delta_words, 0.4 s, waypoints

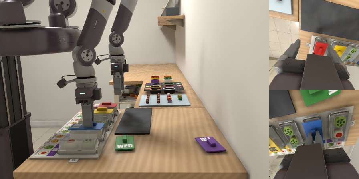R -164 266 869, 0 100 0, -9 0 -100, 13. L -77 219 1191, 1 100 0, -9 0 -100, 94. Base. Camera 330, -1 18 98, 100 4 0

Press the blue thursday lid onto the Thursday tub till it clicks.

R right 1 up 3 tipaway 0 open 15 L right 1 tipaway 0 open 1 B500500500
